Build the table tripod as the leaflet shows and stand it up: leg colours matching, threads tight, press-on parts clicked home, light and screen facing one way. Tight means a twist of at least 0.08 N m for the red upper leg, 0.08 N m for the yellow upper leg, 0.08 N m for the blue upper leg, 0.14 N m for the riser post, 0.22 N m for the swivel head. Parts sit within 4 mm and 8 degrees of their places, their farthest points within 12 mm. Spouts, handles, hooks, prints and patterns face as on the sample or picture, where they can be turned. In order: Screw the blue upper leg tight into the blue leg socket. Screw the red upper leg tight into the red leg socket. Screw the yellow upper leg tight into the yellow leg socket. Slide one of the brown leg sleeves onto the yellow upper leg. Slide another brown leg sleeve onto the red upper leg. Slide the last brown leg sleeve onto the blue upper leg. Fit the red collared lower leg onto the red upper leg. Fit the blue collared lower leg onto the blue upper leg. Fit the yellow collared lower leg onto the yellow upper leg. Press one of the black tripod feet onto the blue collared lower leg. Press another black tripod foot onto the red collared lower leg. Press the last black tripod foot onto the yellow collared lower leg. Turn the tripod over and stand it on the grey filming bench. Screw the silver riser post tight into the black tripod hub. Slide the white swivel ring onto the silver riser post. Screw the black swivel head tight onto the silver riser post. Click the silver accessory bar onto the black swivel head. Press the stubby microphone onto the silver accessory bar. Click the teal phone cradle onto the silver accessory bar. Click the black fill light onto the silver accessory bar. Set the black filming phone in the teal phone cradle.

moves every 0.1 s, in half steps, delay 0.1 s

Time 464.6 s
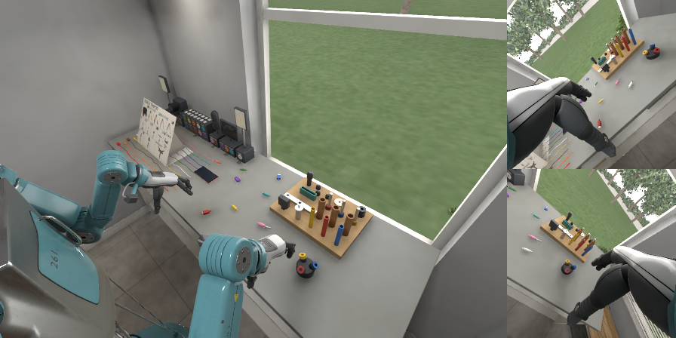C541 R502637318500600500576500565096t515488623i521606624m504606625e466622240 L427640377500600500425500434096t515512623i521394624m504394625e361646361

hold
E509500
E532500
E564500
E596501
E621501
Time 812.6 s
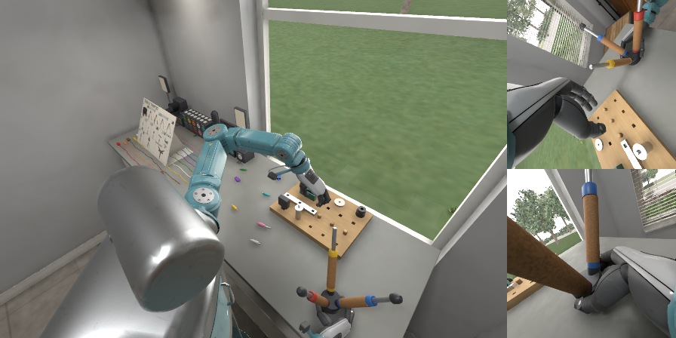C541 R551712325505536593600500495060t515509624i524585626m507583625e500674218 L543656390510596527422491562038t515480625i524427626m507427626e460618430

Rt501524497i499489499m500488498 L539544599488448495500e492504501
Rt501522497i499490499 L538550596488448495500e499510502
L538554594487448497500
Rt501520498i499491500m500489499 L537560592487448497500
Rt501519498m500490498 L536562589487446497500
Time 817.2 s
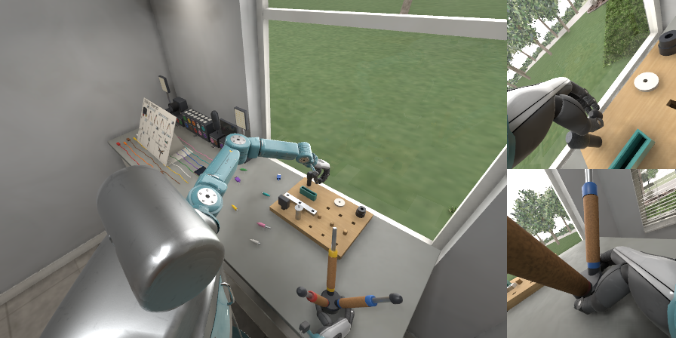C541 R551712325505536593600500495060t515509624i524585626m506583625e500674218 L566696452500600500413500450016t516470624i524439625m506438625e476628428

Rt501520498m500490498 L496488480496504499500
L494478464493506499500
L493468447491510498500
L489458430489514498500
L488452416486518498500t500489497
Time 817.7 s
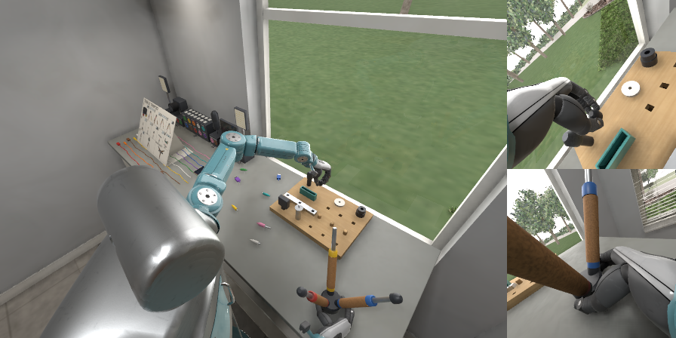C541 R551712325505536593600500495060t515509624i524584626m507583625e500674218 L565690442501600495410499456016t516470624i524439625m506438625e473626429

L487448407484520497500t500488496m501505498
L487444405484520497500t500487496i499506498m501506498
L486444403483520498500t500486496i499507498m500507498
L487444402483520498500
L486444403483520498500
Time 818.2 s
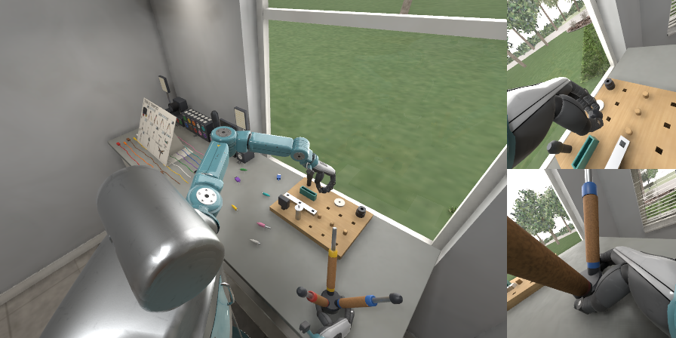C541 R551712325505536593600500495060t515509624i524584626m507583625e500674218 L561676416502598481404496473015t515469624i524439625m506438626e466621430

L486444403481520497500
L487444402483520496500
L489444403484520497500
L489444403483520498500
L487446405483518498500
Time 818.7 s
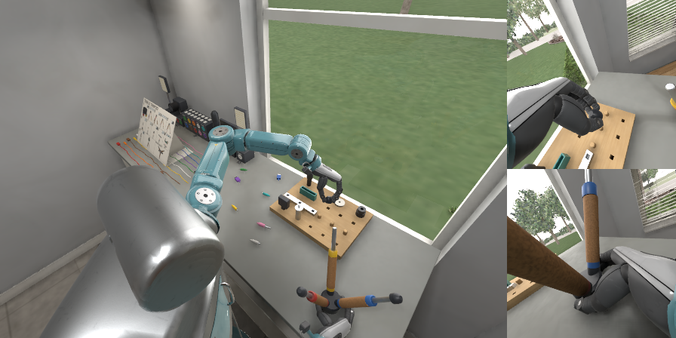C541 R551712325505536593600500495060t515509624i524584626m507583625e500674218 L558660389500594466400496491015t515469624i524439625m506438626e465620430

L487452407484518497500
L489460414486518498500
L490474428489514498500
L493488441491510498500
L495502456493506499500
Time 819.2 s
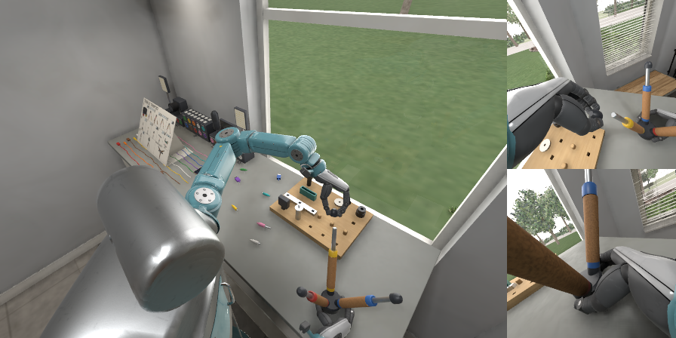C541 R551712325505536593600500495060t515509624i524584626m507583625e500674218 L555650368496590456400498506015t515469624i524439625m506438626e472622429

L498510472
L499512486497502500500
L500510494
L500506497
hold
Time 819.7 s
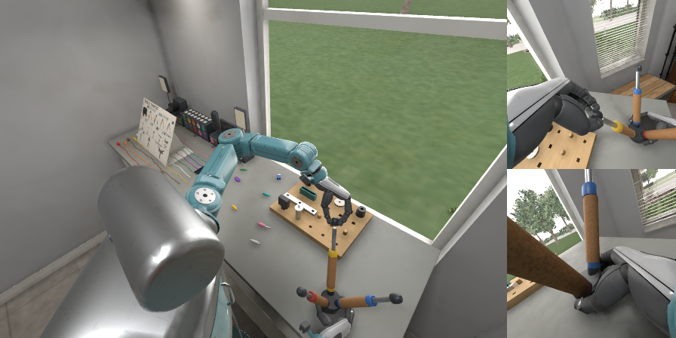C541 R551712325505536593600500495060t515509624i524584626m507583625e500674218 L554652361495588453400499509015t515469624i524439625m506438626e474623428

hold
hold
L500504500501500498500
L500506500
L498508499501498498500
L500510497501498498500
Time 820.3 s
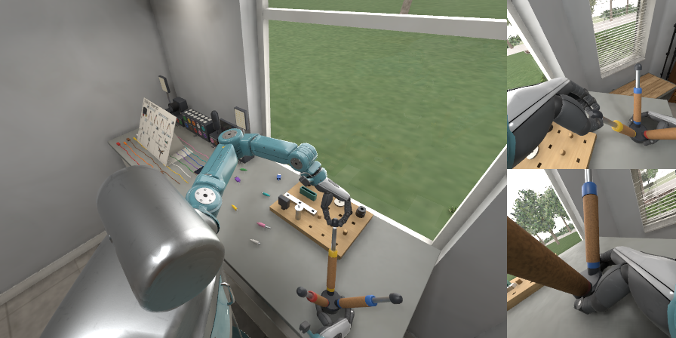C541 R551712325505536593600500495060t515509624i524584626m507583625e500674218 L554653361496588453400500509015t515469624i524439625m506438626e474623428

L500508497
hold
L500504497
L500508497
L500508497
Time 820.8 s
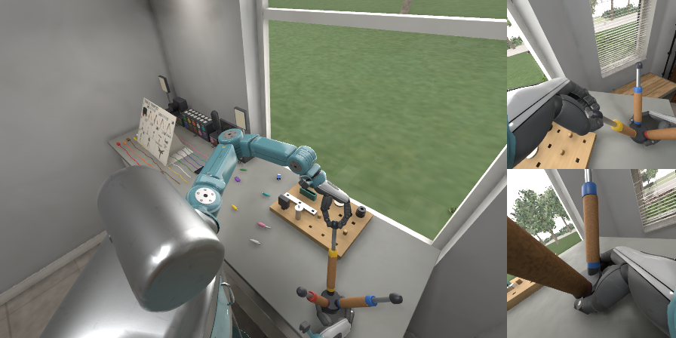C541 R551712325505536593600500495060t515509624i524584626m507583625e500674218 L554654360496589454400500508015t515469624i524439625m506438626e474623428

L500504497
hold
hold
L500500500
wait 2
L500502500503500500500t501487496i498507498m500508496
L500504497t501490497i499505498m500506497
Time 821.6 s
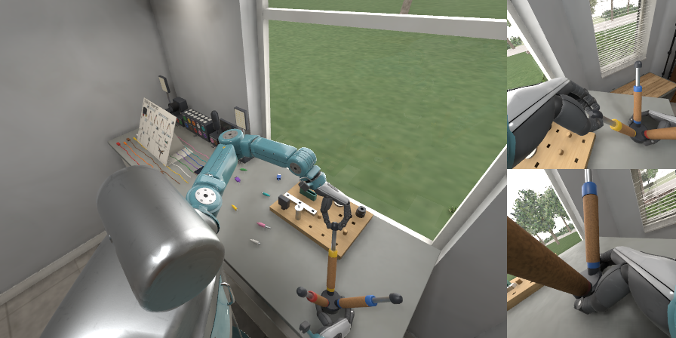C541 R551712325505536593600500495060t515509624i524584626m507583625e500674218 L554655360496589454400500508015t515469624i524439625m506438626e474623428

L500506494t500497499i500502499m500502499
L500508494t499500500i500499500m500499501
L500506497t500501500i500498500m500498500
L500504497t500501500i500498500m500498500
L500506497t500502500i500498500m500497500
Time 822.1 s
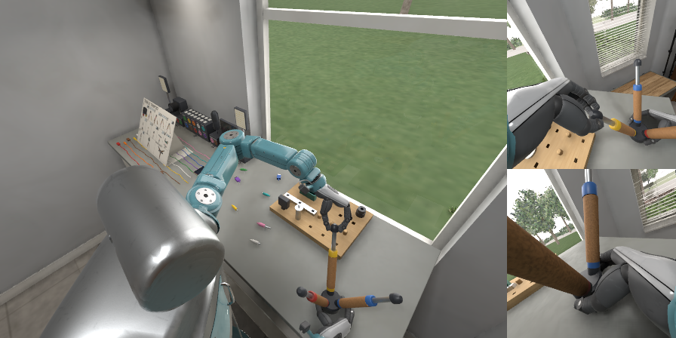C541 R551712325505536593600500495060t515509624i524584626m507583625e500674218 L554657359496589455400500508019t515471624i524438625m506437626e475624428

L498508496t500505500i500493500m500493500
L499520489t500507500i500493500m500493500
L500536482t500504500
L498550475497500500500
L498554472
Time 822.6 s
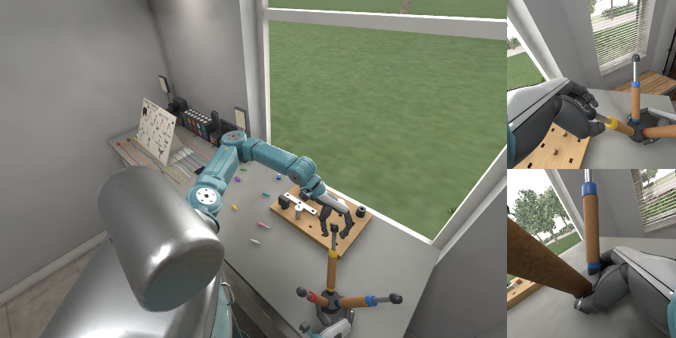C541 R551712325505536593600500495060t515509624i524584626m507583625e500674218 L554663355496589455400500508033t515477624i524430625m506429626e476625428

L500550476499500502500
L503542479
L504532483m500501499
L505526485
Rt502520498i498491499 L502522489
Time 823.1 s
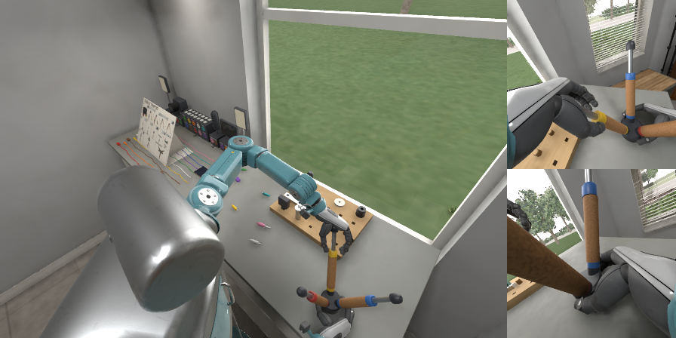C541 R551712325505536593600500495060t515509624i524584626m507583625e500674218 L554674349496589454400500508033t515477624i524430625m506429625e480629426

L498524490
L496528489
L496528489
L495528490
Lt500497499
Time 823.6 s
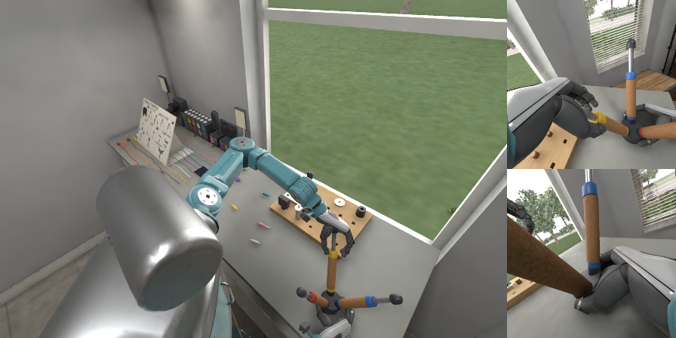C541 R551712325505536593600500495060t515509624i523584625m507583625e500674218 L555675349497589454400500508035t515480625i524430625m506430625e482631426

Rt502519498i500492500m500491499 Lt500496499
hold
Lt500495500
Lt500494500
hold
Lt500493499
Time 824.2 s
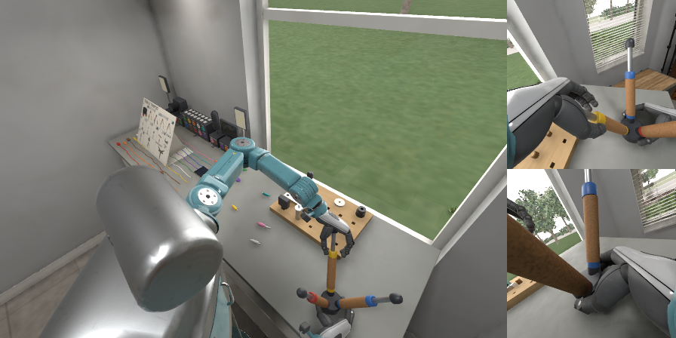C541 R551712325505536593600500495060t515509624i524585626m507584625e500674218 L555675348496589454400500509035t515480625i524430625m506430625e482631426

hold
L495518496t499492499
L497508500
L499492507t499492499
L501474517
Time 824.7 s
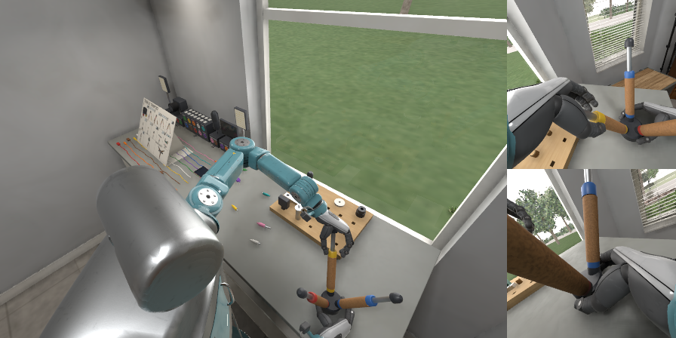C541 R551712325505536593600500495060t515509624i524585626m507584625e500674217 L554675349494589454400498509034t515478625i524430625m506430625e482631426

L502452528
Rt501514499i499494500m500493499 L503440534t500497499
Rt500504500i500498500m500498500 L503432537t500503500
Rt500499500i500501500m500501500 L501434538t500505501
Rt500499500i500502500m500501500 L498444543503502500500
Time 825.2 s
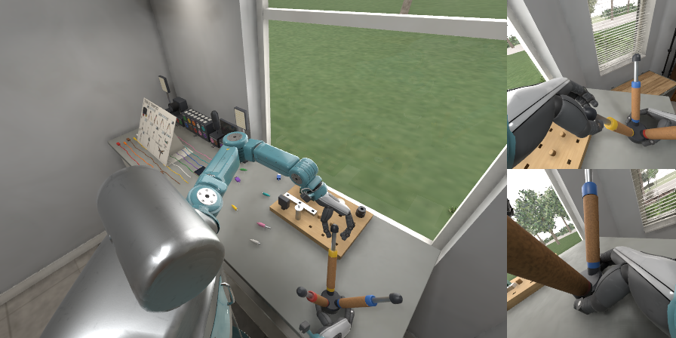C541 R551712325505536593600500495061t515508624i524585626m507584625e500674218 L555661357496589454400499508029t515473624i524430625m506430625e477626428

Rt500499500i500502500m500502500 L491458550507502498500t501506500i499496500m500497500
Rt500498500i500502500m500503500 L482476561511500499500t501508500i499493500m500493500
Rt500494500i500506500m500507500 L474494570517500499500
R500498494t500489500i500511500m500511500 L468512580521500497500t500504500
R499496489t500491500i500508500 L458528588524500497500e426474503
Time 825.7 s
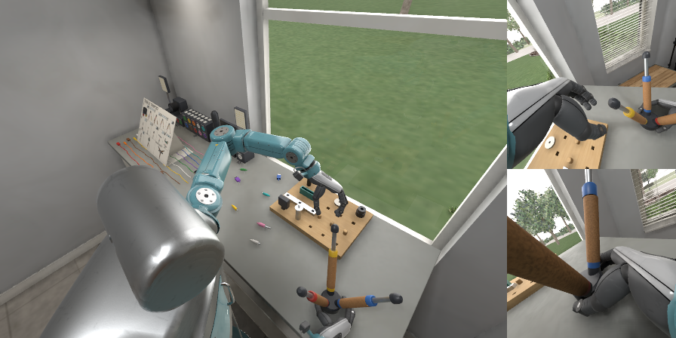C541 R551712325505536593600500495069t515505624i524589626m507588625e500674218 L551653371496592461400500509043t515482624i523424625m506424625e467620430

R500492479 L454536593525500498500e425474498
R499488467498504499500 L455538596528500498500
R495482454496512499500 L453540594528500498500
R494476442496520499500 L456538588525500498500
R496468434498532496500 L463534576523500498500
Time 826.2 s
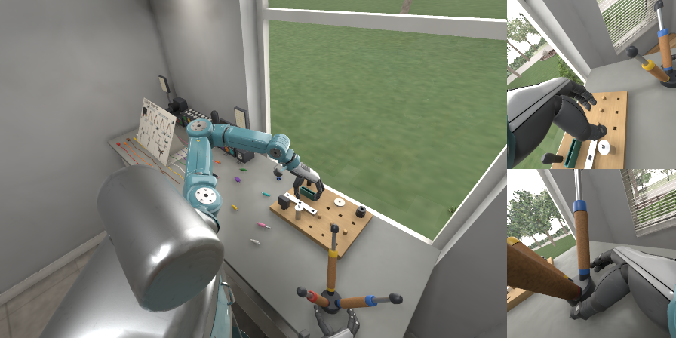C541 R551709318509537592600499490086t515496624i524597626m507597625e500671211 L539663397499599484400501509046t515483624i523423625m506423625e447612429

R496464431502542494500 L471528562520500499500
R498460432515550492500 L478518544514500499500
R503458442529552488500e451544495 L485512529508498499500
R511462457546546487500e454548513 L494506516
R521468476561536484500e461546530 L499504504502500501500
